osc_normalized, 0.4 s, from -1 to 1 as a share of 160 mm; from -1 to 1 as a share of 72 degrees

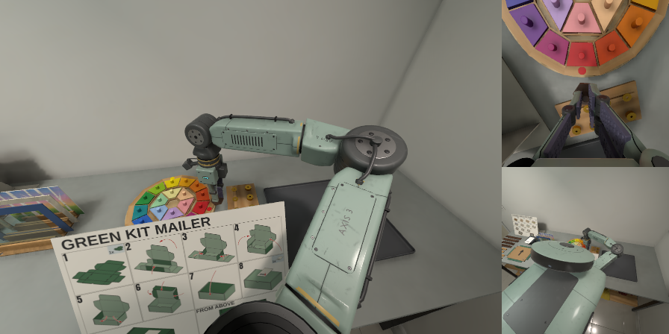R 626 178 892, 0 -1 -100, 100 -5 0, 10. Base. Camera 240 11 1354, 76 10 -64, 12 -99 0

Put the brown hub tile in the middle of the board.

[0.005, 0.586, -0.029, 0.003, 0.002, 0.001, 1.00, 0.000, 0.000, 0.000]
